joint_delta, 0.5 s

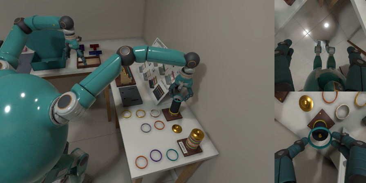R joints 142 43 108 64 63 90 16, 484 -604 158, 0 0 -100, 0 100 0, 54, tips 0 -37 145, 12 35 146, -12 34 147. L joints 135 60 -71 107 -66 99 -9, 439 80 190, 0 0 -100, 0 -100 0, 126, tips 0 75 145, 12 -74 147, -12 -74 147. Torso joints 342. Base. Camera -178 -640 758, 67 29 -69, 45 -89 6

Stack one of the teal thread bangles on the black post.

R475490541538512449484485t500503500i500499500m500497500 L501500501499501501500500 T499 B500500500
